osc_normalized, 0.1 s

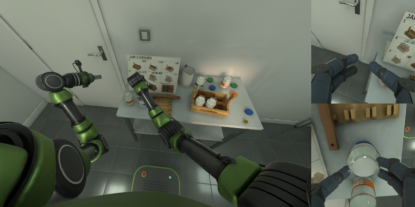R 626 164 116, 0 0 -100, -100 0 0, 41, tips 0 -28 144, 12 30 146, -12 30 146. L 562 418 330, 74 20 -64, 26 -97 0, 18, tips 0 18 145, 12 -17 147, -12 -17 147. Base. Head 6 55. Camera 106 10 788, 56 6 -82, 10 -99 0

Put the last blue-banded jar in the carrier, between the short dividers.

[0.005, -0.012, 0.061, 0.006, 0.004, -0.007, 0.59, 0.000, 0.000, 0.000, 0.000, 0.000, 0.000, 0.000, 0.000, 0.000, 0.000, 0.000, 0.000, 0.000, 0.000, 0.000, 0.72, 0.000, 0.000, 0.000, 0.000, 0.000, 0.000, 0.000, 0.000, 0.000, 0.000, 0.000, 0.000, 0.000, 0.000]
